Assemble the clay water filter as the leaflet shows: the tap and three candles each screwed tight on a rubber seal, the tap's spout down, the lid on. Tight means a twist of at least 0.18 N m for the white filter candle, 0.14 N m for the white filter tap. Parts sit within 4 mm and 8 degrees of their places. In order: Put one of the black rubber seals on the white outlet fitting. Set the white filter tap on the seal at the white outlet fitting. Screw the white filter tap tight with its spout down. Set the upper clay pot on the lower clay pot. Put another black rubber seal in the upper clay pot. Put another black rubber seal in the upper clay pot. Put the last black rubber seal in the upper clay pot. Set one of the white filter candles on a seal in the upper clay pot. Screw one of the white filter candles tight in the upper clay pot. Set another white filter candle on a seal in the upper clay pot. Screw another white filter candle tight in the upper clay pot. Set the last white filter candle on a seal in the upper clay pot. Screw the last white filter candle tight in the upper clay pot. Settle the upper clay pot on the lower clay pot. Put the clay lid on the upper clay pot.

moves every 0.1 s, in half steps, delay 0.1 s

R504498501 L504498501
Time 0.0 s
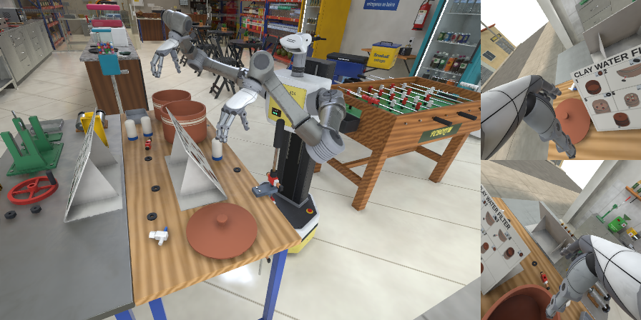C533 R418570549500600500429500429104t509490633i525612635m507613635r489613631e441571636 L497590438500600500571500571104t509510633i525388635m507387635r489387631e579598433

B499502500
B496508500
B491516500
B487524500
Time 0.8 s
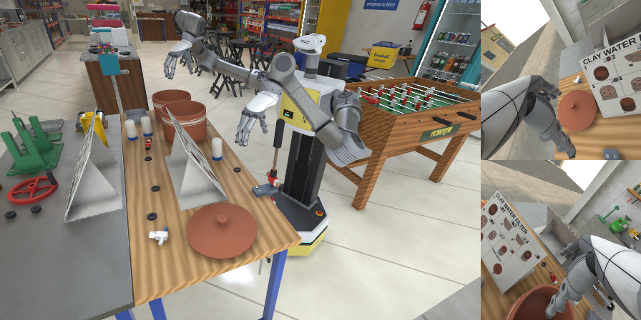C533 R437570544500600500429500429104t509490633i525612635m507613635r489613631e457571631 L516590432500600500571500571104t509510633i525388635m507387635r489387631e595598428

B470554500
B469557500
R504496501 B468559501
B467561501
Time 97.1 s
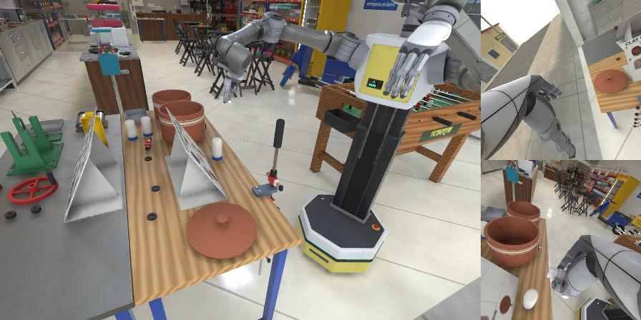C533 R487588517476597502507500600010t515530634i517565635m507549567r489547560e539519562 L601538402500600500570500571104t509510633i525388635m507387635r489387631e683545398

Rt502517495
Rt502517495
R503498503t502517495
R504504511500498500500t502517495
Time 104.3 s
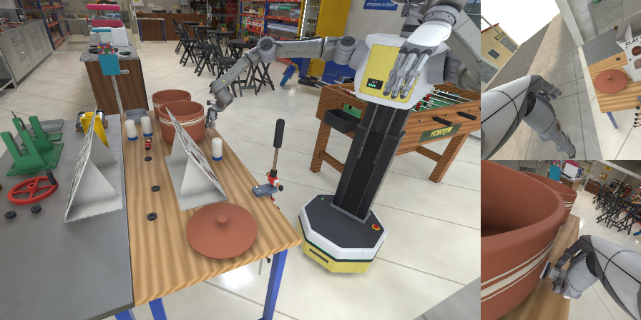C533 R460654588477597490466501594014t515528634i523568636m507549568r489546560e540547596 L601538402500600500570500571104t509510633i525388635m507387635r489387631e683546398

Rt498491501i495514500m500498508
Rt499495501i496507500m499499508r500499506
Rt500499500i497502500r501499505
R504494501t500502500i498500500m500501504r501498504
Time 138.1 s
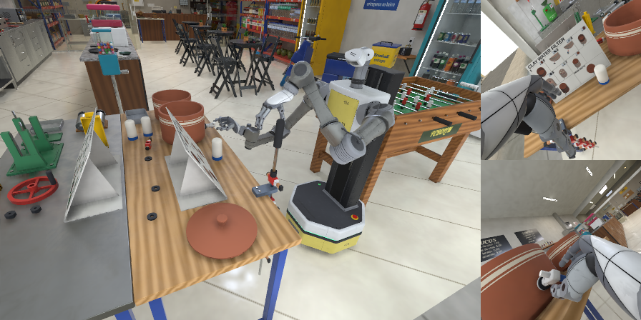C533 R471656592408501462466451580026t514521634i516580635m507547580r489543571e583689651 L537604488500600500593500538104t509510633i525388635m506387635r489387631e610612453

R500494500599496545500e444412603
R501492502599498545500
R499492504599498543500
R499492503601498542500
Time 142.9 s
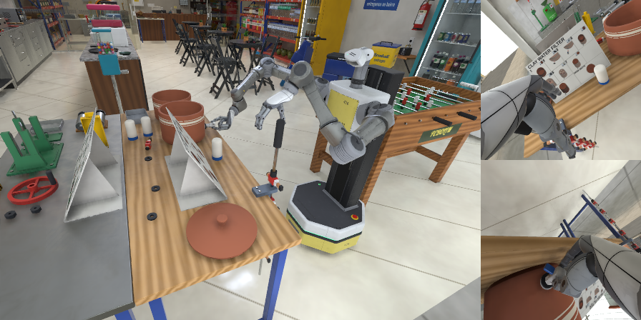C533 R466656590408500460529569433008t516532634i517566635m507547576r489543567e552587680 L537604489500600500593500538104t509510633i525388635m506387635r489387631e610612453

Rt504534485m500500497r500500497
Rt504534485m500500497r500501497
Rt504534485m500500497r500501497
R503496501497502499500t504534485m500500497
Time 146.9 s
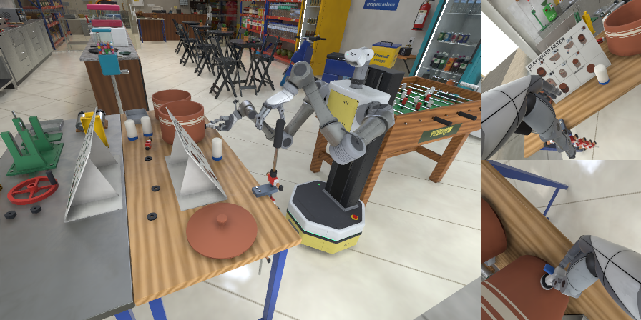C533 R466656590408500461491597522009t516532634i517566636m507549568r488547560e581685607 L537604488500600500593500538104t509510633i525388635m506387635r489387631e610612453

Rt500499500i500499500
Ri500500499
Rt500499500
Rt500499500i500499499
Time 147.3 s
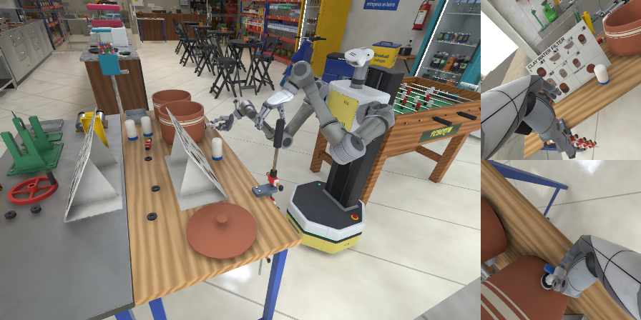C533 R466655590408500461491597522012t515531634i517569636m507549568r488547560e581685607 L537604488500600500593500538104t509510633i525388635m506387635r489387631e610612453

Rt500498500i500499500
Rt499495500i500504500m500500501r500499501
Rt499493500i500508499m500499505r500498505
Rt499491500i500513499m500499504r501497507
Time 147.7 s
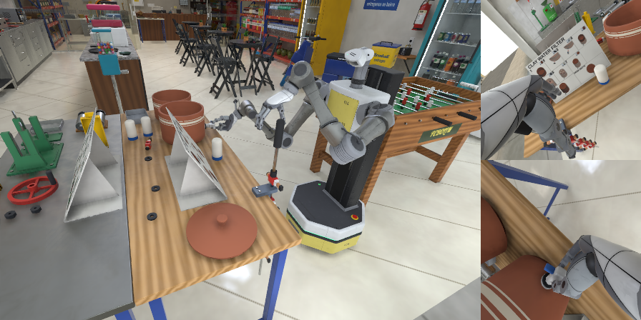C533 R466655590408500461491597521016t515528634i517571636m507549568r488546561e581685607 L537604488500600500593500538104t509510633i525388635m506387635r489387631e610612453

Rt499495500i499508500m500498508r501497507
Ri499503500m500499508r501499506
Rm500500507r500500504
Ri500499500
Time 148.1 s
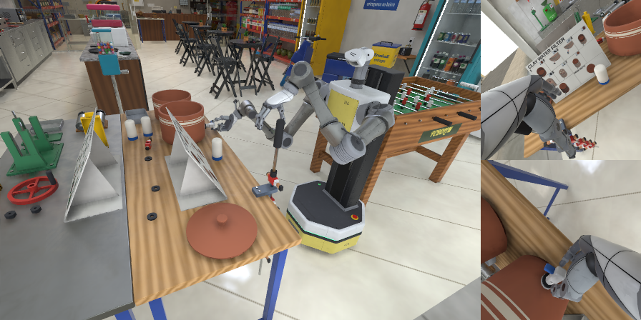C533 R466655590408500461491597522026t514521634i516580635m507546578r490543569e581685607 L537604488500600500593500538104t509510633i525388635m506387635r489387631e610612453

hold
Rm500500501r500500501
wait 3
R508498504
R515498507
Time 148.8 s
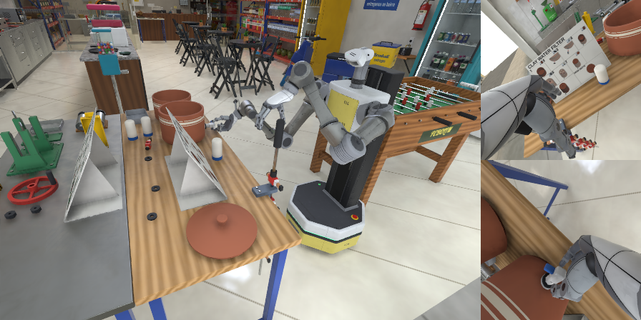C533 R466655590408500461491597522026t514521634i516580635m507547580r489544571e581685607 L537604488500600500593500538104t509510633i525388635m506387635r489387631e610612453

R521498510511500507500
R523498511528500513500
R518498508553500523500e520524544
R508498505579500535500e516526567
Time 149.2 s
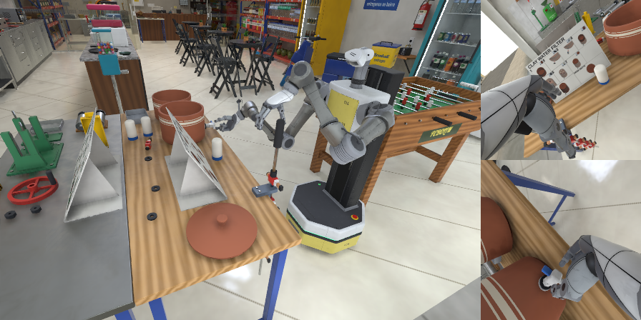C533 R470655592408500461485592536026t514521634i516580635m507547580r489544571e584688609 L537604488500600500593500538104t509510633i525388635m506387635r489387631e610612453

R503498503594500540500e514524578
R503498501599500543500
R502498499599500545500
R502498499599498543500e507508576
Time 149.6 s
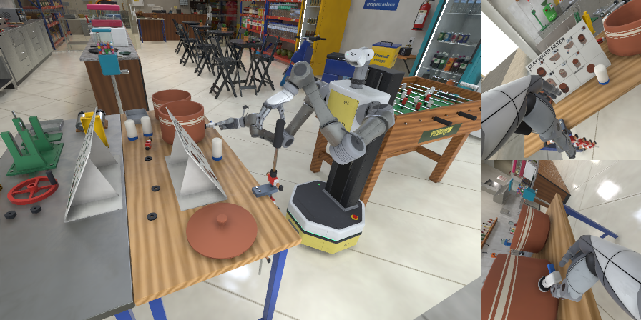C533 R471655593408501461465539585026t514521634i516580635m507547580r489544571e587693624 L537604488500600500593500538104t509510633i525388635m506387635r489387631e610612453

R502500499597498543500
R502500499597498545500
R500500500599498543500e467464614
R501498502599496543500
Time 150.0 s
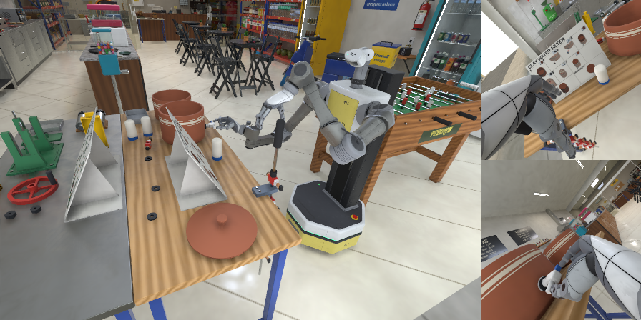C533 R471655592408501462464461585026t514522634i516580635m507547580r489544571e587693642 L537604488500600500593500538104t509510633i525388635m507387635r489387631e610612453

R501498502599496543500e449430617
R501498502599496543500
R499496503599498543500
R499496503601498542500
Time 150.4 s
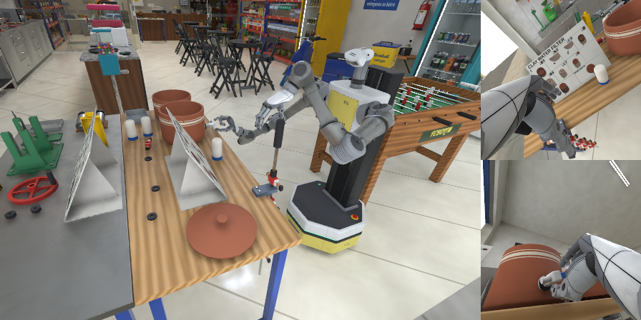C533 R471656592408500462486406532026t514522634i516580635m507547580r489544571e577679666 L537604489500600500593500538104t509510633i525388635m506387635r489387631e610612453

R501496502600496540500
R501496502600498540500
R501494502600498540500
R500494500600498540500
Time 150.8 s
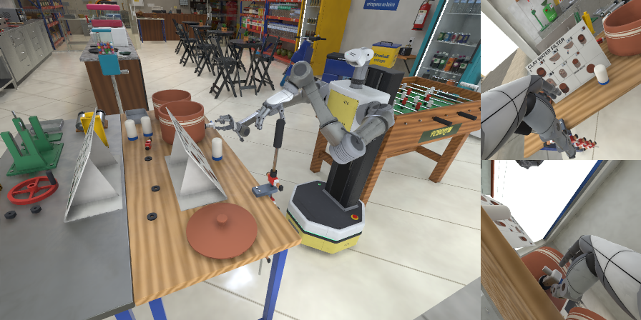C533 R471656592408500462517410460026t514522634i516580635m507547580r489544571e569659683 L537604489500600500593500538104t509510633i525388635m506387635r489387631e610612453

R501494502600498540500
R500492500600498540500
R500492500600498540500
R500494500600498540500
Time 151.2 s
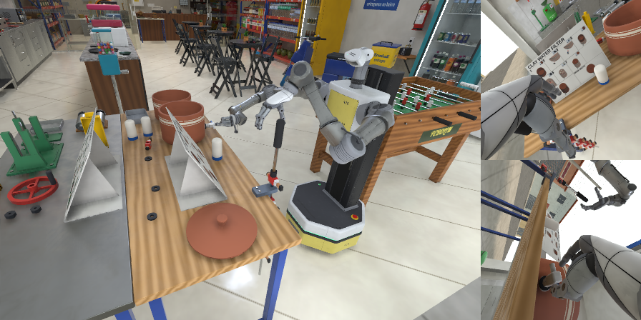C533 R471656592408499461537469412026t514522634i516580635m507547580r489544571e563634692 L537604489500600500593500538104t509510633i525388635m506387635r489387631e610612453

R500494500597500537500e468350488
R503494501591502535500
R503494501586502532500
R503496501581502530500
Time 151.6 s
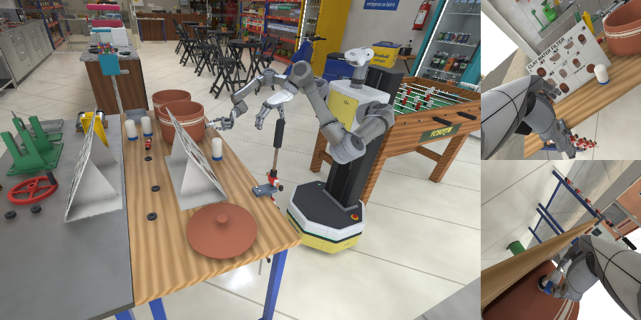C533 R471656592408498461534544417026t514521634i516580635m507547580r489544571e558606692 L537604489500600500593500538104t509510633i525388635m506387635r489387631e610612453

R502494499581502530500e471378426
R503494497587502534500e471404421
R503498497594502536500
R504498494597502537500
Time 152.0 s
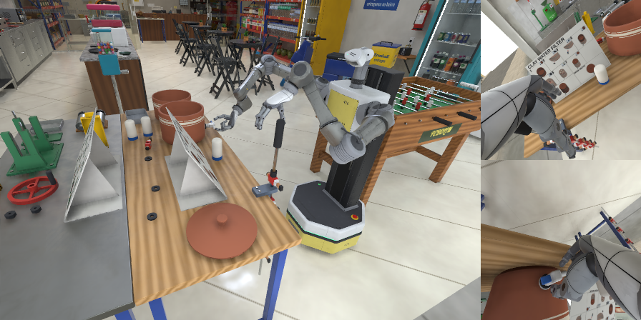C533 R470655593408498460514591462026t514522634i516580635m507547580r489544571e553583680 L537604489500600500593500538104t509510633i525388635m506387635r489387631e610612453

R504498492591502535500e465456393
R494496489567504525500
R484496485535504515500
R482500485515502505500
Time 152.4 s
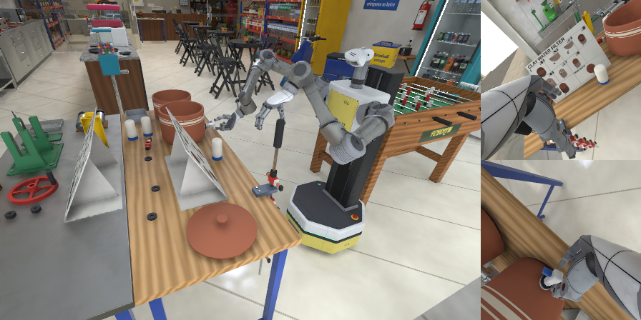C533 R469655592408499460492598518026t514522634i516580635m507547580r489544571e547572662 L537604488500600500593500538104t509510633i525388635m506387635r489387631e610612453

R485502488504502501500
R493500492
R499498496
hold
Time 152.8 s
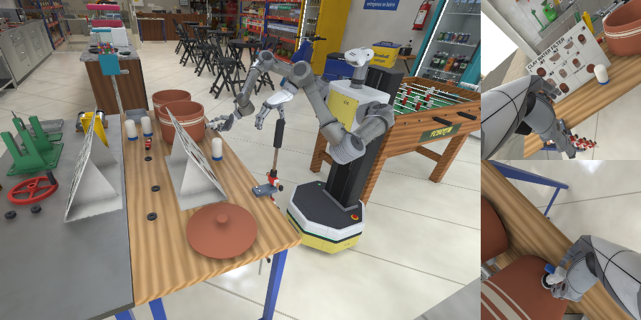C533 R466655590408500461491597521026t514522634i516580635m507547580r489544571e545573657 L537604489500600500593500538104t509510633i525388635m506387635r489387631e610612453

hold
Rt500502500i500497500
Rt501504500i500495500
R502498499t501504500
Rt501504500i500495500
Rt501503500i500495500
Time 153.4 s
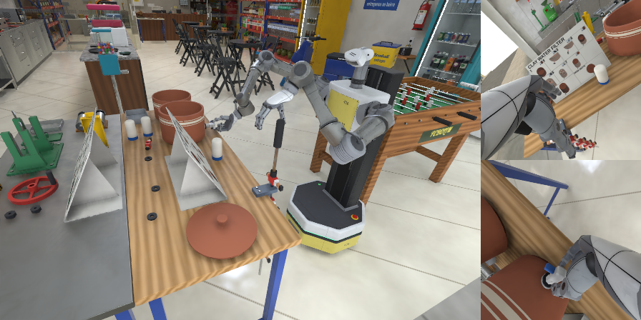C533 R466655590408500461491597521021t514525634i516576635m507547580r489544571e545573656 L537604489500600500593500538104t509510633i525388635m506387635r489387631e610612453

Rt501503500i500495500
Rt501503500i500495500
Rt501503500i500495500
Rt500503500i500495500
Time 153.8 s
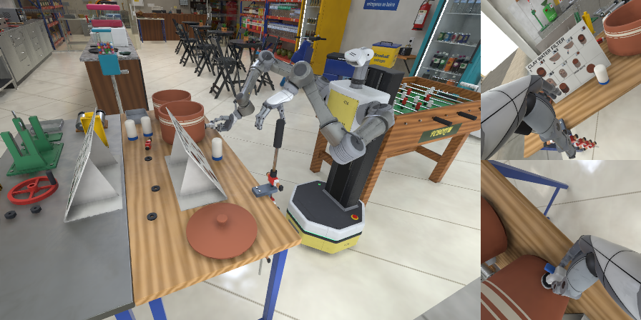C533 R466655590408500461491597521015t515528634i517571636m507547580r489544571e545573656 L537604489500600500593500538104t509510633i525388635m506387635r489387631e610612453

Rt501503501i500499500
Rt501504500i500500499
Rt501504500
Rt500501500i500498500
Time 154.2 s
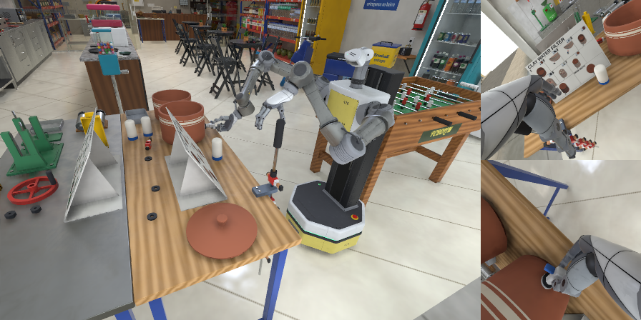C533 R466656590408500461491597521011t515531635i516570636m507547580r489544571e545573656 L537604489500600500593500538104t509510633i525388635m506387635r489387631e610612453

Rt501511497i502486497m500500499r500500499
Rt502524492i504473491m500500496r500500497
Rt504535484i507463482
Rt504535485i507465483m500500496r500500497
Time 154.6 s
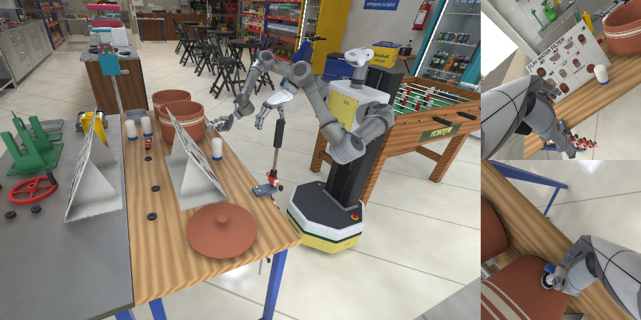C533 R466656590408500461491597521008t516534634i516568636m507547578r489544570e545573656 L537604489500600500593500538104t509510633i525388635m506387635r489387631e610612453

Rt504535485i507464483m500500497r500500497
Rt504535485m500500497r500500497
Rt504535485m500500497r500500497
Rt504535484m500500497r500501497
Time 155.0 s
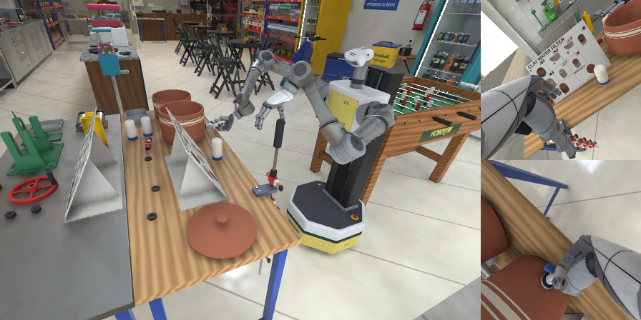C533 R466656590408500461491597521007t516534634i517568636m507547574r489544566e545573656 L537604489500600500593500538104t509510633i525388635m506387635r489387631e610612453

Rt504535484m500500497r500501497
R502496499498500501500t504535484m500500497r500501497
R502498499496500499500t504535485m500500497r500501497
R503498501480500492500t504534485m500501497e503506514
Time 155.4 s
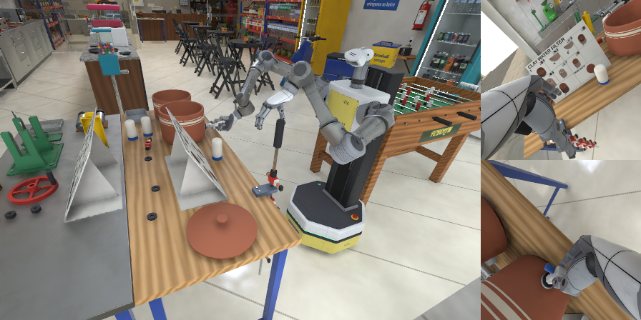C533 R466655590408500461491597520007t516535634i517568636m507547570r489545562e545573657 L537604489500600500593500538104t509510633i525388635m506387635r489387631e610612453

R502498499452500479500t504534484i507464482r500501499
R502500499427498469500t504535484r500501499e517528568
R501500502412498464500t504535484
R503500501405498460500t504535484i507465483
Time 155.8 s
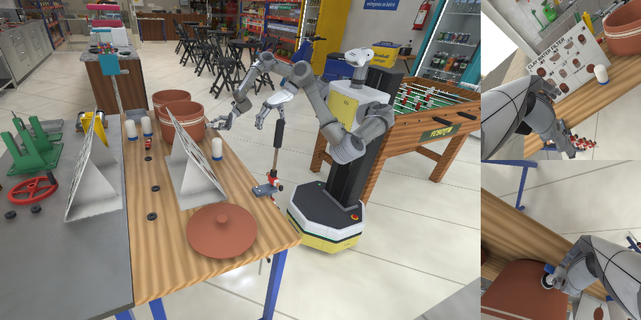C533 R466656590408500461508598480008t516534634i517567635m507548568r489546560e548576666 L537604489500600500593500537104t509510633i525388635m506387635r489387631e610612453

R502498499402498459500t504536484
R502498499403498461500t504536484e510568545
R502498499403498461500t504536484
R502500499403498461500t504536484e501584521
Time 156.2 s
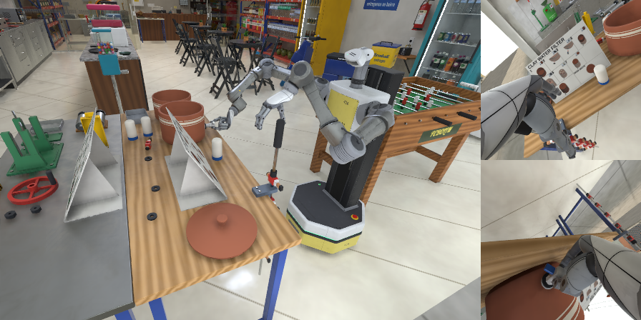C533 R466656590408501462533554422008t516533634i517567635m507548568r489546560e551589680 L537604489500600500593500538104t509510633i525388635m506387635r489387631e610612453

R502500499403498463500t504536484
R502500499403498463500t504536484
R502500499403500463500t504536484
R502500499403500461500t504536484
